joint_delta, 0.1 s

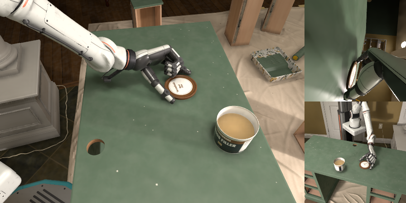R joints 16 39 107 58 -42 -84, 694 -332 784, 3 -82 -57, 100 4 0, 89, tips 19 -8 176, 20 141 178, 8 62 105, -14 58 94, -30 55 84. Torso joints 428. Camera 151 -553 1388, 55 34 -77, 49 -87 -4

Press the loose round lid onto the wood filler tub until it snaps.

R501502500500503499483t502512500i501488500m500500500r500500500l501499500
